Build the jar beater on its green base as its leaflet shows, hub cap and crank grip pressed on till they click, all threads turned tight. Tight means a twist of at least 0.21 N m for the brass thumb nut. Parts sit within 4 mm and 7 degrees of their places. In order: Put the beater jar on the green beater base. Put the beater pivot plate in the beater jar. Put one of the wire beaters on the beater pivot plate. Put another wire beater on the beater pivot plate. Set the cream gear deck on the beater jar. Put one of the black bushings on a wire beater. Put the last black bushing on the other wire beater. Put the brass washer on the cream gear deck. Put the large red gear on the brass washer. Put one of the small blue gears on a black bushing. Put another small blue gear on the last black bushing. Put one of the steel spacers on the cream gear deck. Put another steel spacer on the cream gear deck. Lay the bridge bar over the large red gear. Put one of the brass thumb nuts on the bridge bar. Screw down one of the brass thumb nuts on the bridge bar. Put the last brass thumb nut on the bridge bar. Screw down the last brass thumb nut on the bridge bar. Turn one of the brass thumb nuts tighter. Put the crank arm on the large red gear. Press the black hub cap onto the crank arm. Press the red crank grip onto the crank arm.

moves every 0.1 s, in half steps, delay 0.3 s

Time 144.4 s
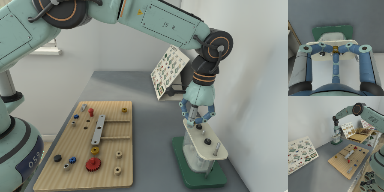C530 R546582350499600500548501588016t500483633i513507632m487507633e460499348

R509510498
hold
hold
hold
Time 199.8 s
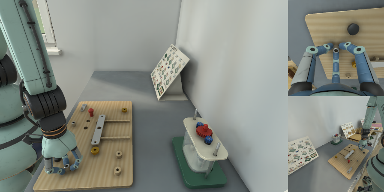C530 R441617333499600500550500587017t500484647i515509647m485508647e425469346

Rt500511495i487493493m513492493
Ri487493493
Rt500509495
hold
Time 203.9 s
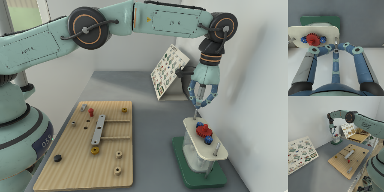C530 R553574367500600500544500590011t500488646i512507646m488507646e466514367

R500506500
R500508500
R500508500
R500508500
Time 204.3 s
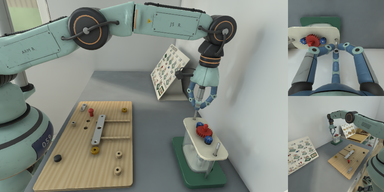C530 R552576367499600499544501590011t500488646i512507646m488507646e466514367

R500510500
R500510500
R500510500
R500512500
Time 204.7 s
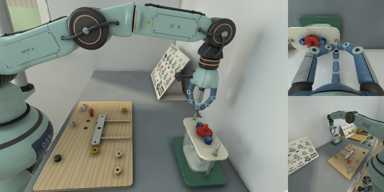C530 R552577367499600499544501590011t500488646i512507646m488507646e466514367

R500512500
R500510500
R500510500
R500512500
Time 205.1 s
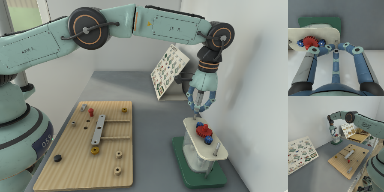C530 R552580367499600499544501590011t500488646i512507646m488507646e466514367

R500512500
R500510500
R500510500
R500512500
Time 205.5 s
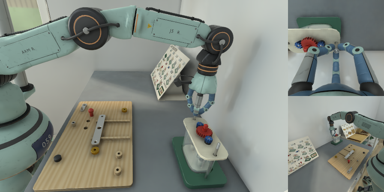C530 R552582367499600499544501590011t500488646i512507646m488507646e466514367

R500512500
R500510500
R500510500
R500512500
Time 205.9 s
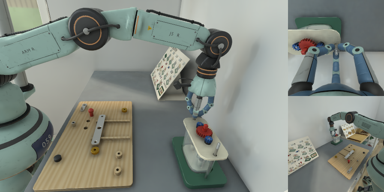C530 R552585367499600499544501590011t500488646i512507646m488507646e466514367

R500512500
R500508500
hold
hold
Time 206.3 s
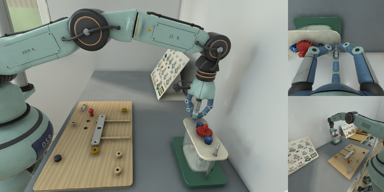C530 R552587367499600499544501590011t500488646i512507646m488507646e466515367

Rt500504498i492496496m507496496
Rt500501500i499500500m501500500
Rt500498500i502501500m498501500
Rt500496500i503502500m497502500
hold
Ri502501500
Rt500498500
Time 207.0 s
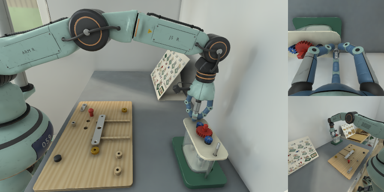C530 R552588367499600499544501590013t500487646i513508646m487508646e466515367

Rt500498500
Rt500496500i503502500m497501500
hold
hold
Rt500499501m499501501
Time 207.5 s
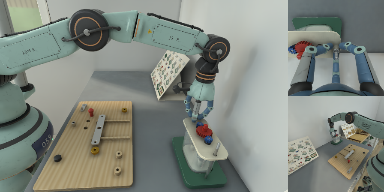C530 R552588367499600499544501590020t500482646i516509646m484509646e466515367

hold
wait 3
R500468498
R500436500
R494424501
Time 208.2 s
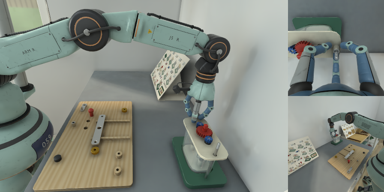C530 R552588367499600499544501590026t500479647i518511646m482511647e466515367

R483432505t500499500m499501500
R461448511
R436472516
R415494520
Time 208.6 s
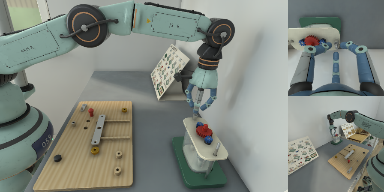C530 R552575367500600499544501590026t500479647i518511646m482510647e465512367

R406512525
R402522524
R402528524
R406532525
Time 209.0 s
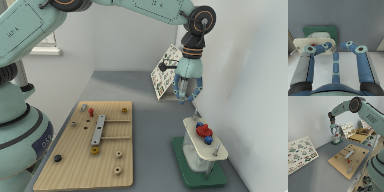C530 R537571371500600499544501590028t500478647i518511646m481511647e454492369

R406534523
R408534523
R408534523
R404534524
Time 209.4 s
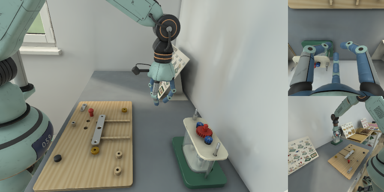C530 R515577377500600499544501590028t500478647i518511646m481511647e439476371

R406534525502500500500
R408534523
R408532523
R406534525
